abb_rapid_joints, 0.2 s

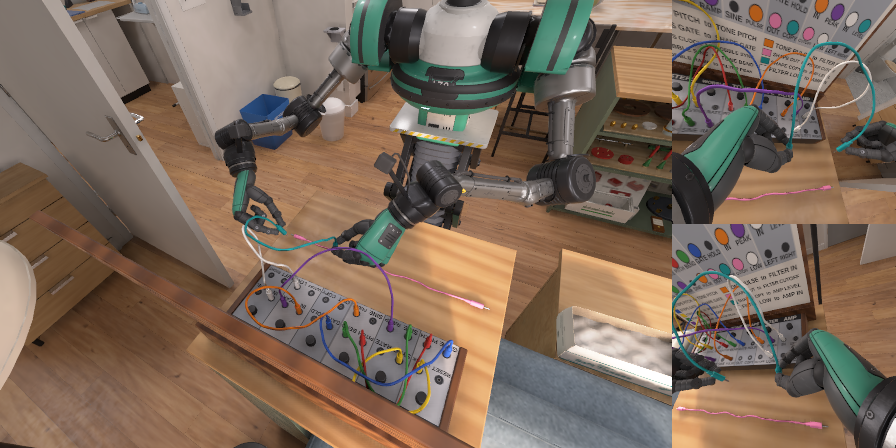R joints 31 36 -9 93 67 -74 47, 563 -210 157, -4 80 -60, 94 -18 -29, 0, tips 13 36 124, 16 58 125, 7 44 66, -10 42 58, -21 41 53. L joints 48 19 -43 93 46 -64 80, 559 -60 162, -6 -80 -59, -95 -14 29, 0, tips 13 -36 124, 16 -57 126, 7 -44 65, -10 -42 58, -21 -41 53. Torso joints 337. Base. Camera 877 145 635, -57 -37 -73, -46 88 -8
T_ROB_R: MoveAbsJ [31.1,36.0,-9.1,92.7,67.0,-73.6,47.4], vmax, fine, tool0;
T_ROB_R: g_MoveTo 0.0;
T_ROB_R: Set_thumb [13.3,36.0,123.8];
T_ROB_R: Set_index [15.9,57.5,125.0];
T_ROB_R: Set_middle [6.9,43.7,66.0];
T_ROB_R: Set_ring [-10.2,41.9,58.4];
T_ROB_R: Set_little [-21.4,41.1,53.1];
T_ROB_L: MoveAbsJ [47.9,19.4,-43.3,93.0,46.4,-63.6,79.8], vmax, fine, tool0;
T_ROB_L: g_MoveTo 0.0;
T_ROB_L: Set_thumb [12.8,-36.2,124.0];
T_ROB_L: Set_index [15.9,-56.7,125.9];
T_ROB_L: Set_middle [6.8,-44.2,65.2];
T_ROB_L: Set_ring [-9.8,-41.9,58.3];
T_ROB_L: Set_little [-21.3,-40.6,53.1];
Set_torso [337.1];
Set_base [0.0,0.0,0.0];

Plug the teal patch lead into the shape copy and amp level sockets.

T_ROB_R: MoveAbsJ [38.0,33.5,-12.0,83.1,67.6,-71.7,35.9], vmax, fine, tool0;
T_ROB_R: Set_thumb [12.3,41.5,122.8];
T_ROB_R: Set_index [16.9,51.0,123.0];
T_ROB_R: Set_middle [6.8,43.8,65.5];
T_ROB_R: Set_ring [-9.9,42.6,57.8];
T_ROB_R: Set_little [-21.0,41.2,52.7];
T_ROB_L: MoveAbsJ [51.8,18.3,-44.4,86.0,51.1,-61.1,67.6], vmax, fine, tool0;
T_ROB_L: g_MoveTo 0.5;
T_ROB_L: Set_thumb [14.3,-42.7,122.1];
T_ROB_L: Set_index [16.9,-50.2,123.9];
T_ROB_L: Set_middle [6.8,-44.2,65.0];
T_ROB_L: Set_ring [-9.9,-41.9,57.8];
T_ROB_L: Set_little [-20.9,-40.8,52.8];
Set_base [0.1,0.0,0.0];
